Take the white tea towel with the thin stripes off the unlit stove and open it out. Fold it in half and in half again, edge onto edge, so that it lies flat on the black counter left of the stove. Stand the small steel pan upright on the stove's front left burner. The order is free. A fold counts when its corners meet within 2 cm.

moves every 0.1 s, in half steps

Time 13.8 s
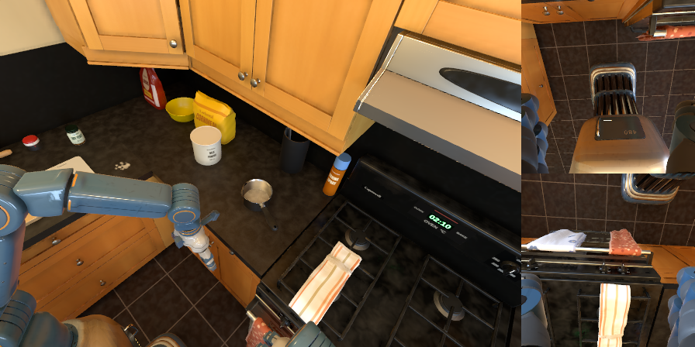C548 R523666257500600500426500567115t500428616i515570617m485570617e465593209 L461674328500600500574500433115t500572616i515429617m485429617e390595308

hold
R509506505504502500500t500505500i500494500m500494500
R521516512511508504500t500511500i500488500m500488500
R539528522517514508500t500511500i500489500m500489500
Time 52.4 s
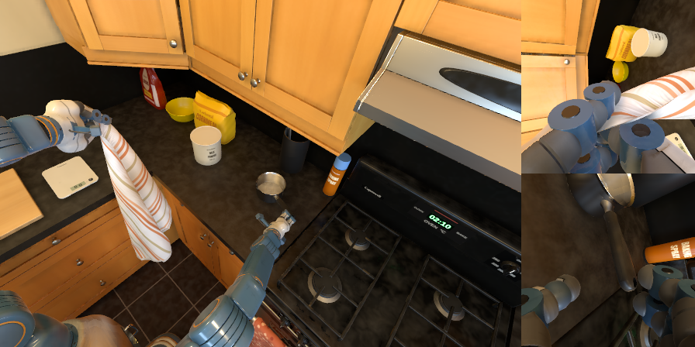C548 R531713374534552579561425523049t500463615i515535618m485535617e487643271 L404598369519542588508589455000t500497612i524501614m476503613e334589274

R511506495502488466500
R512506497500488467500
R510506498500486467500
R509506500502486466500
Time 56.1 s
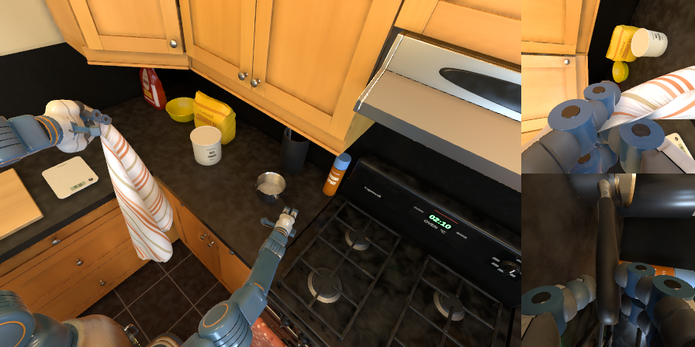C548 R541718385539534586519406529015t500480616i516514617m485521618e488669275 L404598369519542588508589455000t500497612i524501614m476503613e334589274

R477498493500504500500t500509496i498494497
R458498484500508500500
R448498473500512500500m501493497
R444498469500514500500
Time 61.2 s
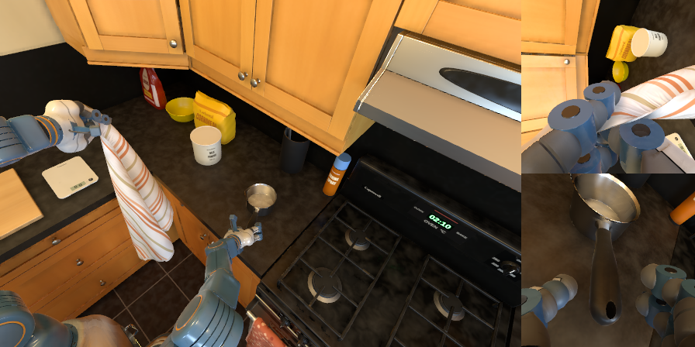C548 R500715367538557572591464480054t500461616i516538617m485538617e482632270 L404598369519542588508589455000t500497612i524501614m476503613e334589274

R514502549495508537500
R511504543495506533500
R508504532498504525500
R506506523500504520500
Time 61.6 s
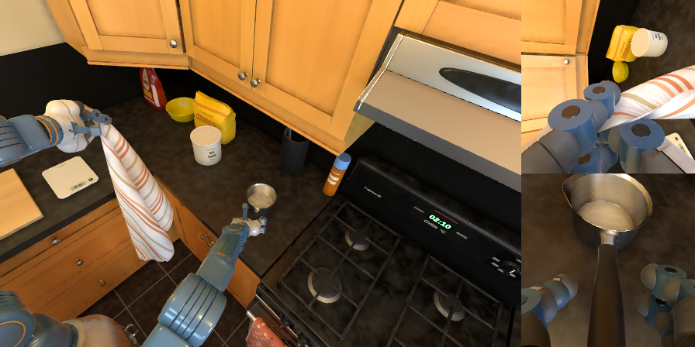C548 R503716376526567569596486477054t500461616i516538617m485538617e472633279 L404598369519542588508589455000t500497612i524501614m476503613e334589274

R507506521499506516500
R505490526500504513500
R504482527501502513500
R507496515499504512500
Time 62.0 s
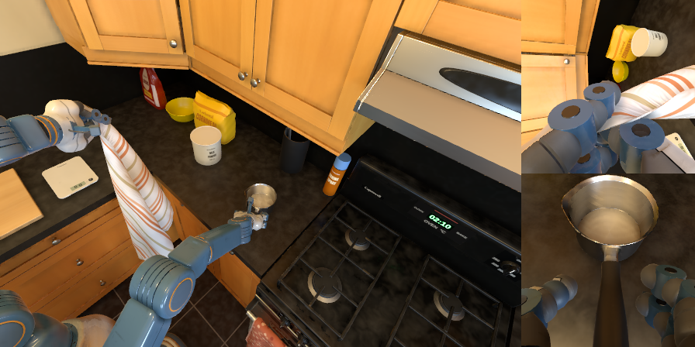C548 R503715382520570569597498474054t500461616i516538617m485538617e457637289 L404598370519543588508589455000t500497612i524501614m476503613e334589274

hold
R503500501
hold
hold
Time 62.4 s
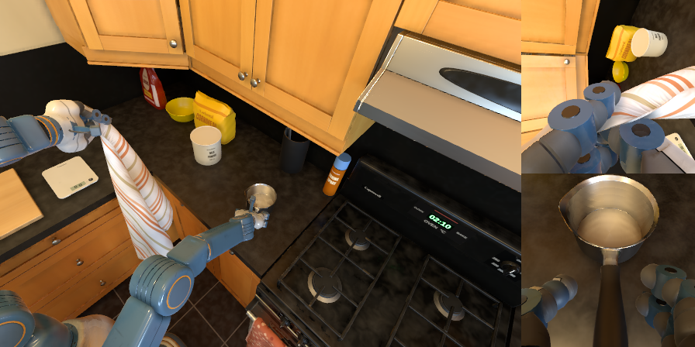C548 R504715383519571568596500473054t500461616i516538617m485538617e455639290 L404598369519542588508589455000t500497612i524501614m476503613e334589274

hold
hold
R501500497
hold
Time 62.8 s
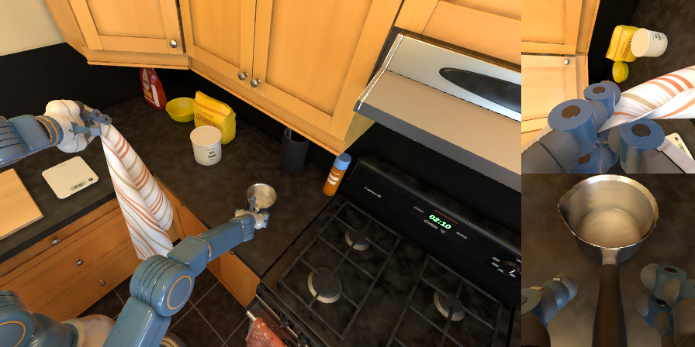C548 R504715383519571568596500473054t500461616i516538617m485538617e456639290 L404598369519542588508589455000t500497612i524501614m476503613e334589274

R502500499
hold
hold
hold
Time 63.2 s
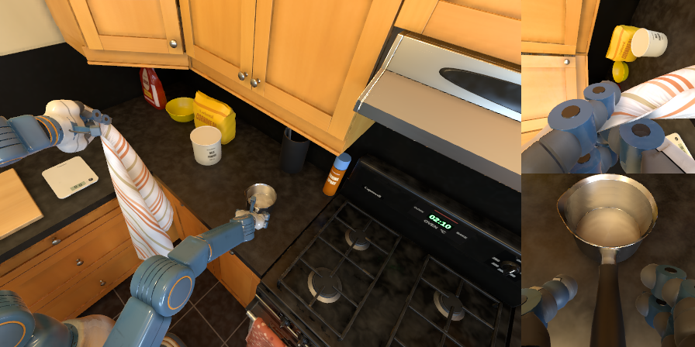C548 R505715383519571568596500473054t500461616i516538617m485538617e456639290 L404598369519542588508589455000t500497612i524501614m476503613e334589274

hold
hold
R503516505t500502500i500499500m500499500
R505532511t500501500
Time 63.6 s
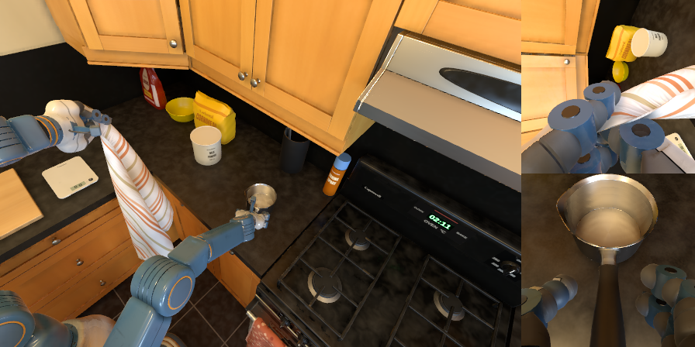C548 R505716383519571568596500473054t500461616i516538617m485538617e456640291 L404598369519542588508589455000t500497612i524501614m476503613e334589274

R506538513t500504499i500497499m500497499
R506532513t500503500i500498500m500498500
R505518506t500502500
R501504502t500504499i500497500m500497500
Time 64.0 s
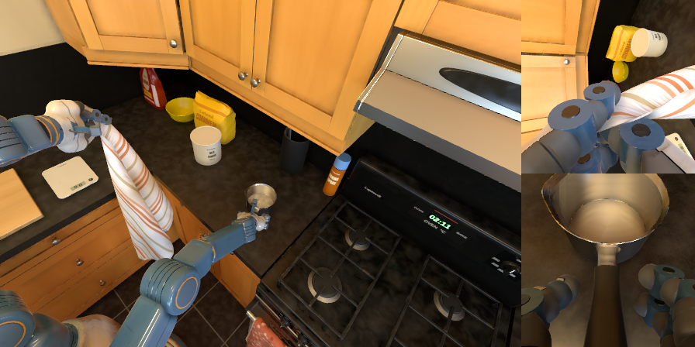C548 R506723386519571568596500473049t500464616i516536617m485536617e457648293 L404598369519542588508589455000t500497612i524501614m476503613e334589274

Rt500501500i499500500m500499500
Rt500504499i500497499m500497499
Rt500500501i500498500m500498500
Rt500502500i500498500m500498500
Rt500499500
R498498501t500499500
hold
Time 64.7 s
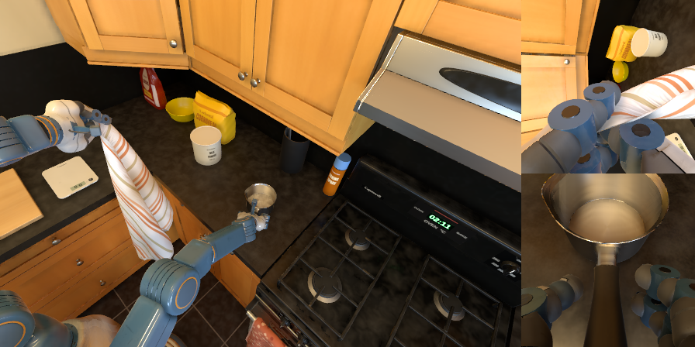C548 R506723386519571568596500473044t500466616i515533617m485533617e457648293 L404598369519542588508589455000t500497612i524501614m476503613e334589274

hold
hold
Rt500505500i500496500m500496500
hold
Ri500496500m500496500
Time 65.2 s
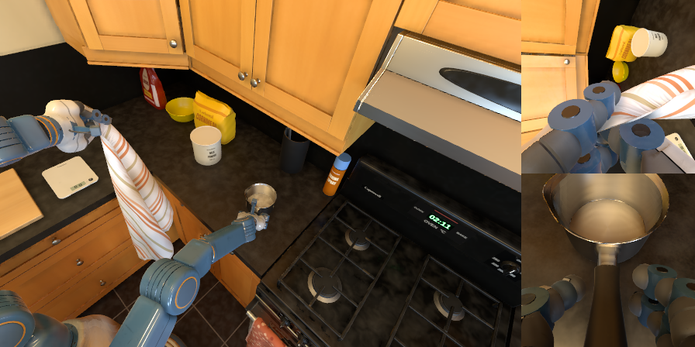C548 R506723386519571568596500473038t500469616i515530617m485530617e457648293 L404598369519542588508589455000t500497612i524501614m476503613e334589274

Rt500505500i500496500m500496500
Rt500505500i500496500m500496500
Rt500505500i500496500m500496500
Rt500505500i500496500m500495500
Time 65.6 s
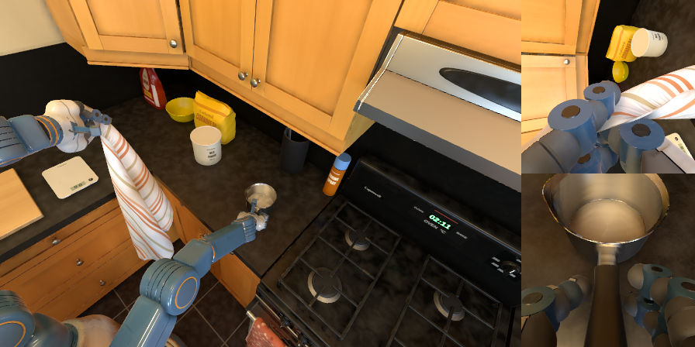C548 R506723386519571568596500473029t500475616i515526617m485526617e457648293 L404598369519542588508589455000t500497612i524501614m476503613e334589274

Rt500505500i500496500m500495500
Rt500505500i500495500m500495500
Rt500499500i500495500m500495500
Ri500495500m500495500
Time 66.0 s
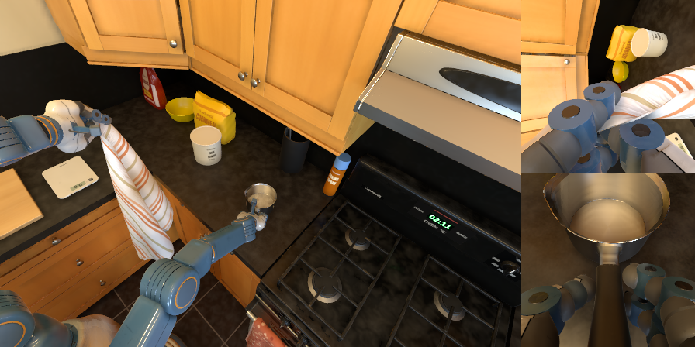C548 R506723386519571568596500473021t500477616i515521617m485521617e457648293 L404598369519542588508589455000t500497612i524501614m476503613e334589274

Rt500498500i500495500m500495500
Ri500495500m500495500
Ri500495500m500495500
Ri500500499m500494502
